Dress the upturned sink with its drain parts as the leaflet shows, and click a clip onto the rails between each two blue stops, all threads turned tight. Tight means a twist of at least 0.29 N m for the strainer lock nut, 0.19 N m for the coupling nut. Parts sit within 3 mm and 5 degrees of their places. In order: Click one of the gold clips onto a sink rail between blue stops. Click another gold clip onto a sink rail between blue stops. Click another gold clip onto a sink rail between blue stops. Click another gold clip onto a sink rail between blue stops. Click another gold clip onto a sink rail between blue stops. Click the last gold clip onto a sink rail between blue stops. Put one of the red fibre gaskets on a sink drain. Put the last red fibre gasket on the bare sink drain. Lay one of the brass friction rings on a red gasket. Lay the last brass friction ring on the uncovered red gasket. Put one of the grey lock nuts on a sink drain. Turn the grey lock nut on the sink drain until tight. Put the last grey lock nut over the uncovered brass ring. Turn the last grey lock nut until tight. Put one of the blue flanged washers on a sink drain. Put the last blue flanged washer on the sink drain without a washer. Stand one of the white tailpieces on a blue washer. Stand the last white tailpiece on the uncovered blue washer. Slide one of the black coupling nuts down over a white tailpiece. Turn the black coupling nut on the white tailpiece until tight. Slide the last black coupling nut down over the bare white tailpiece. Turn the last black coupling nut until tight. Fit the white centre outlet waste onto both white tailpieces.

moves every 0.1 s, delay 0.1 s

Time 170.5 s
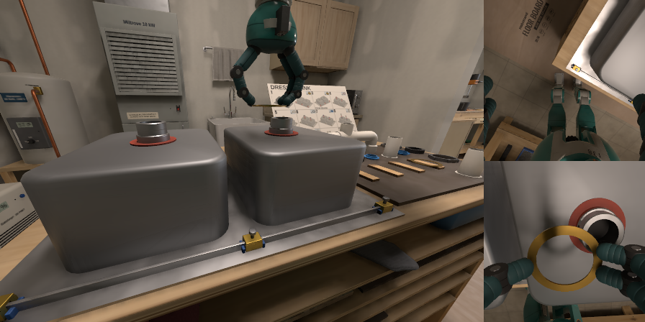C520 R506500334500600500596500528054t500464635i512535637m488536637e580450328 L419461275501600500570499571126t500575645i512426647m488426647e403432208 E454520

R438498485
R438498484
R441500485
R447503487500500501500
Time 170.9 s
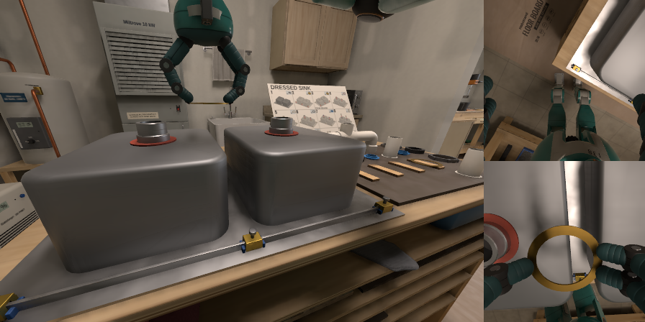C520 R479499327501600500596500528054t500464635i512535637m488536637e551455336 L419461275501600500570499571126t500575645i512426647m488426647e403432208 E454520

R459506490
R470508492
R483508496
R493507498
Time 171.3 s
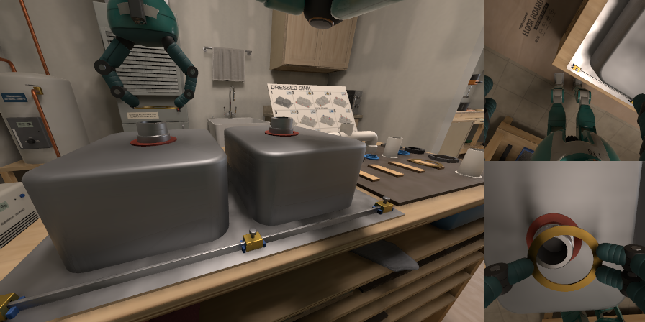C520 R460501323500600500596500528054t500464635i512535637m488536637e532457334 L419461275501600500570499571126t500575645i512426647m488426647e403432208 E454520

R498504500
hold
R500500500
hold
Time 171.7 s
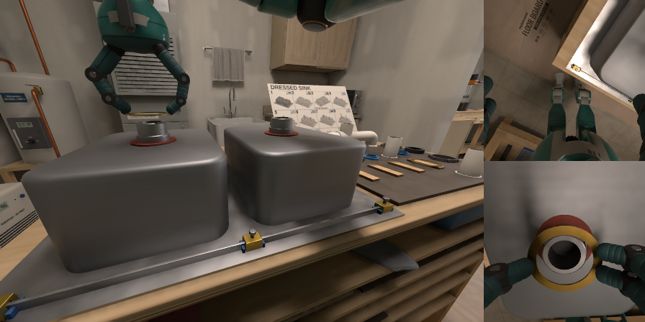C520 R458503322500600500596500528054t500464635i512535637m488536637e530458334 L419461275501600500570499571126t500575645i512426647m488426647e403432208 E454520

hold
R500501500
R500503500
R500506499
R500509499
R500511500
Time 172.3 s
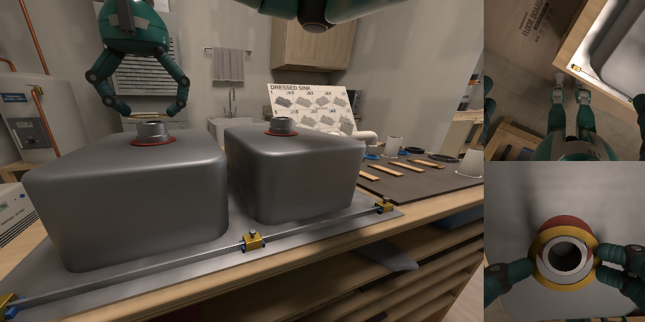C520 R457505322500600500596500528054t500464635i512535637m488536637e530459334 L419461275501600500570499571126t500575645i512426647m488426647e403432208 E454520

R500511500
R500511500
R500510500
R500509500
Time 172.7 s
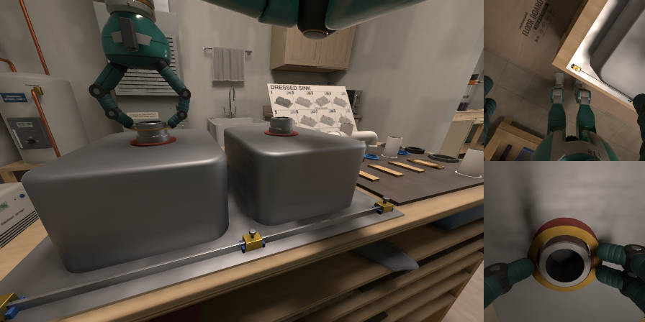C520 R457509322500600500596500528054t500464635i512535637m488536637e530462334 L419461275501600500570499571126t500575645i512426647m488426647e403432208 E454520

R500507500
R500505500
R500503500
Rt500501501i500500501m500500501
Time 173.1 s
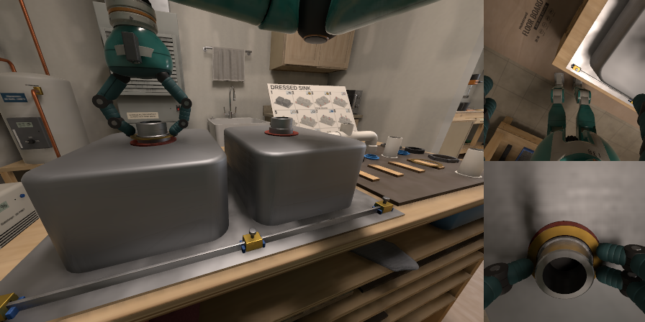C520 R458513322500600500596500528054t500464635i512535637m488536637e531463335 L419461275501600500570499571126t500575645i512426647m488426647e403432208 E454520

Rt500497505i500503504m500503504
R499500500t500494506i500505505m500505505
hold
R500500500
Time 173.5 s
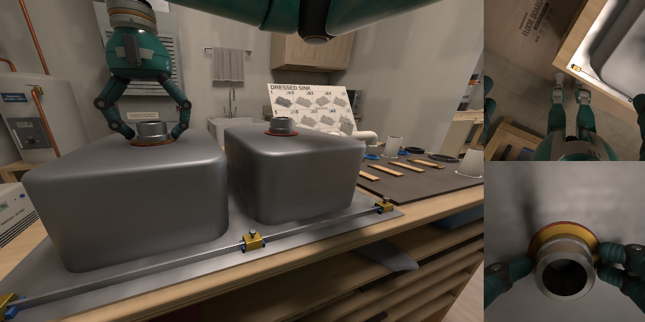C520 R457513322500600500596500528060t500461639i512538640m488539640e530463335 L419461275501600500570499571126t500575645i512426647m488426647e403432208 E454520

Ri500501501
hold
hold
hold
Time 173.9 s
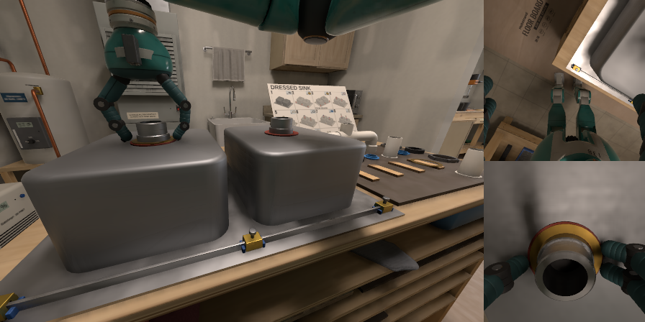C520 R457513322500600500596500528066t500458642i512541642m488541642e530463335 L419461275501600500570499571126t500575645i512426647m488426647e403432208 E454520

hold
R500497500
R500494500
R500489500
R500485500
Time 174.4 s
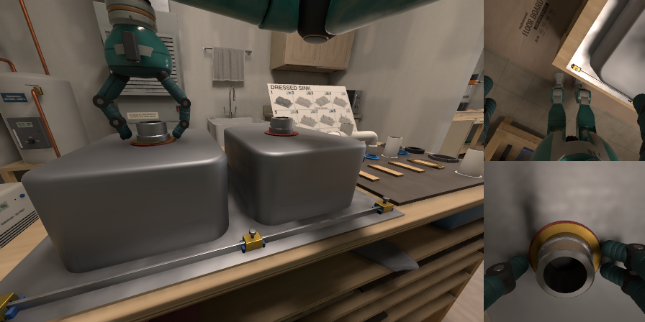C520 R457512322500600500596500528066t500458641i512541642m488541642e530463335 L419461275501600500570499571126t500575645i512426647m488426647e403432208 E454520

R500479500
R500475500
R500476500
R500479500t500502497i500498497m500498497
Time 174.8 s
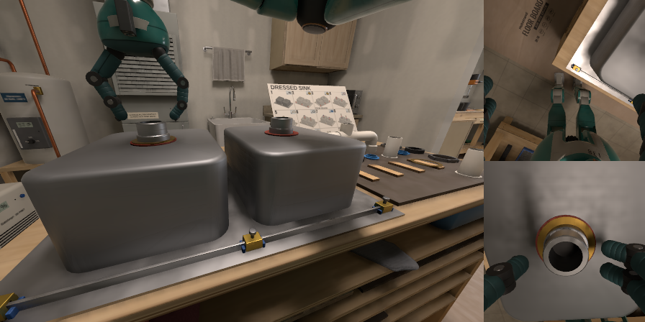C520 R457503322500600500596500528066t500458641i512541642m488541642e530459334 L419461275501600500570499571126t500575645i512426647m488426647e403432208 E454520

R500484500t500506499i500495499m500495499e499489498
R500489500t500501498i500498498m500498498
Rt500506500i500495500m500495500
R500499500t500513497i500490498m500490498
